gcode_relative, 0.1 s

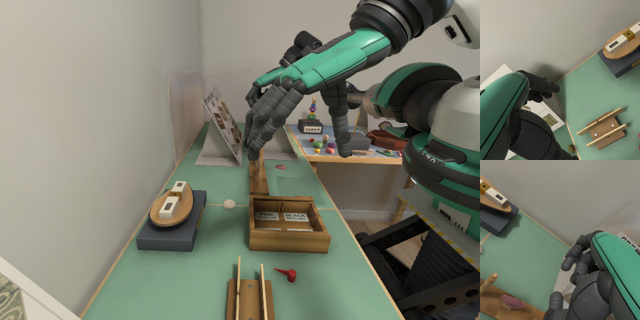R 455 -282 257, 5 0 -100, 100 0 5, 17, tips 16 24 107, 17 69 108, 6 43 74, -10 40 66, -21 39 60. L 439 149 303, 0 0 -100, -100 0 0, 96, tips 15 12 123, 21 -106 124, 4 -106 125, -13 -107 122, -28 -104 102. Camera 510 427 406, 2 -91 -41, -100 -3 3

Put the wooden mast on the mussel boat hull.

T1 G91 G1 X-0.3 Y3.5 Z-2.3 A0.0 B0.0 C0.0 S17.5
